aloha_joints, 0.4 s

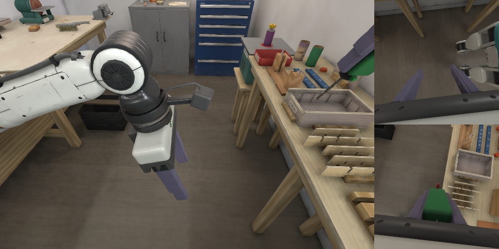R joints 134 61 -100 101 102 -96 39, 484 -330 346, 39 1 -92, 0 -100 0, 42. L joints 82 26 -70 116 91 -94 -1, 363 12 151, -1 -25 -97, -100 -1 1, 78. Torso joints 372. Base. Head 0 43. Camera 155 0 496, 73 0 -68, 0 -100 0
[1.425, 0.455, -1.225, 2.021, 1.584, -1.632, -0.018, 0.61, 2.336, 1.072, -1.751, 1.762, 1.772, -1.674, 0.684, 0.33, 0.372, 0.000, 0.000, 0.000, 0.001, 0.752]

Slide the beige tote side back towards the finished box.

[1.425, 0.457, -1.224, 2.027, 1.583, -1.632, -0.014, 0.61, 2.340, 1.074, -1.749, 1.766, 1.774, -1.678, 0.686, 0.25, 0.372, 0.064, 0.000, -0.002, 0.003, 0.751]
